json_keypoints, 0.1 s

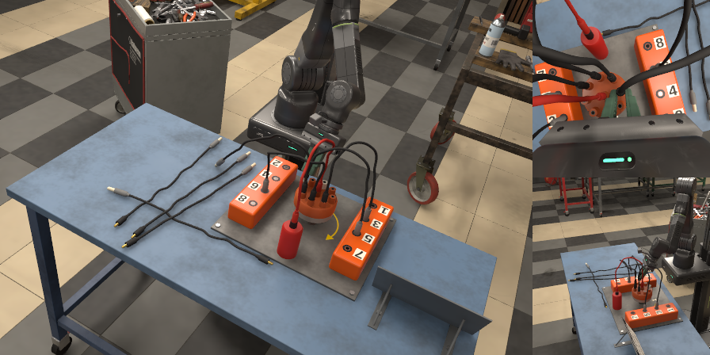R 452 214 172, 43 -7 -90, -19 -98 -1, 14. Base. Camera 1569 529 1028, -73 -29 -62, -46 88 14
{"arm": {"points": [400.7, 222.7, 280.2, 455.3, 231.0, 172.3, 449.0, 197.5, 171.9]}, "base": [0.0, 0.0, 0.000]}

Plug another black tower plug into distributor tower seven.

{"arm": {"points": [401.0, 221.8, 280.0, 454.3, 223.2, 172.1, 450.5, 203.3, 171.9]}, "base": [0.0, -0.1, 0.000]}
